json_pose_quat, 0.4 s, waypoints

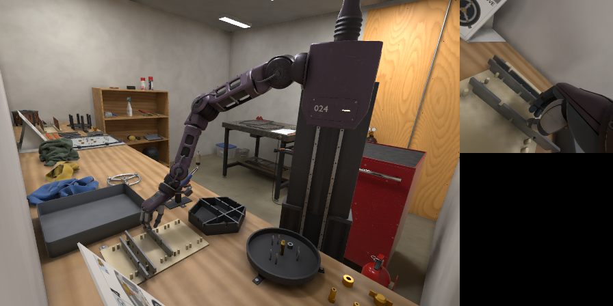R 310 -492 61, 10 -3 -99, 93 -34 11, 9, tips 12 29 104, 19 50 106, 6 50 105, -8 33 56, -18 33 50. Base. Camera 796 7 521, -87 -40 -27, -43 90 6
{"arm": {"position": [0.310, -0.492, 0.061], "rotation": [0.041, 0.819, 0.571, 0.033], "gripper": 0.009, "thumb": [0.012, 0.029, 0.104], "index": [0.019, 0.050, 0.106], "middle": [0.006, 0.050, 0.105], "ring": [-0.008, 0.033, 0.056], "little": [-0.018, 0.033, 0.050]}, "base": [0.000, 0.000, 0.000]}

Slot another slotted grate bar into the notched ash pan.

{"arm": {"position": [0.308, -0.490, 0.034], "rotation": [0.042, 0.819, 0.571, 0.033], "ring": [-0.008, 0.034, 0.055]}}
